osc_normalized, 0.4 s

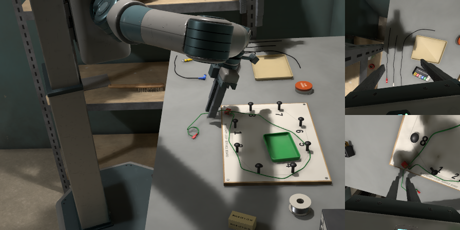R 306 -380 18, -32 4 -94, -13 -99 0, 23. L 613 -15 143, 0 0 -100, 0 -100 0, 128. Camera -136 -1580 867, 21 80 -56, 95 -30 -8

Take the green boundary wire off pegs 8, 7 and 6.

[0.003, 0.001, -0.001, 0.002, 0.006, -0.003, 1.00, -0.002, 0.000, 0.001, 0.000, 0.000, 0.000, -1.00]
